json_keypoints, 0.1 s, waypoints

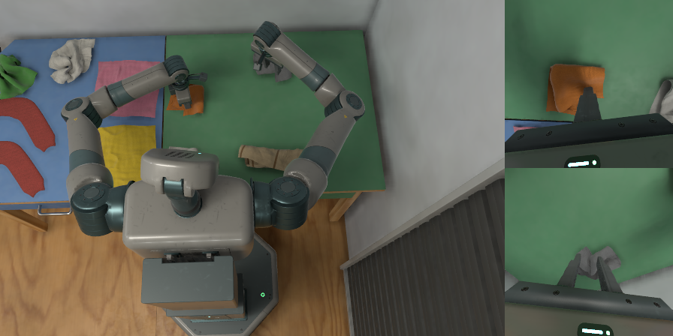R 688 -252 941, 17 -12 -98, 61 79 0, 40. L 597 77 837, 1 -1 -100, -98 -20 0, 0. Base. Camera -215 -135 2357, 34 -2 -94, -3 -100 1
{"right": {"points": [667.6, -236.7, 1058.6, 669.8, -275.4, 941.2, 706.1, -228.0, 941.4]}, "left": {"points": [596.5, 79.2, 957.1, 587.4, 75.5, 837.1, 607.0, 79.4, 837.1]}, "base": [0.0, 0.0, 0.000]}

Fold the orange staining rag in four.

{"right": {"points": [667.3, -236.3, 1059.0, 669.6, -274.9, 941.6, 705.9, -227.6, 941.9]}, "left": {"points": [597.8, 79.9, 966.1, 583.1, 75.2, 846.1, 613.6, 81.0, 846.1]}, "base": [0.1, -0.1, -0.001]}
